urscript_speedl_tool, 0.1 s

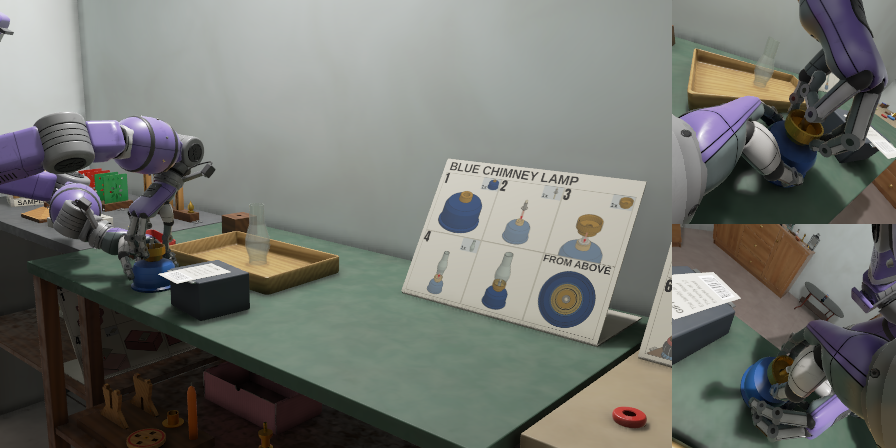R -382 399 1502, 0 100 0, -61 0 -79, 43, tips 15 18 124, 25 74 125, 7 77 125, -10 42 56. L -391 450 1510, 49 54 -68, -81 0 -59, 79, tips 15 -2 125, 24 -95 126, 6 -96 125, -10 -43 56. Base. Camera 482, 0 22 97, 100 0 0

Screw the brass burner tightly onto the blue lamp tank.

speedl(in_tool([-0.007, 0.009, -0.008, -0.01, 0.00, 0.69]), a=5) # right
rq_move(181) # right
set_thumb([0.000, 0.000, 0.000]) # right
set_index([0.000, 0.000, 0.000]) # right
set_middle([0.000, 0.000, 0.000]) # right
set_ring([0.000, 0.000, 0.000]) # right
speedl(in_tool([0.000, 0.000, 0.000, 0.00, 0.00, 0.00]), a=5) # left
rq_move(83) # left
set_thumb([0.000, 0.000, 0.000]) # left
set_index([0.000, 0.000, 0.000]) # left
set_middle([0.000, 0.000, 0.000]) # left
set_ring([0.000, 0.000, 0.000]) # left
set_base([0.000, 0.000, 0.00])
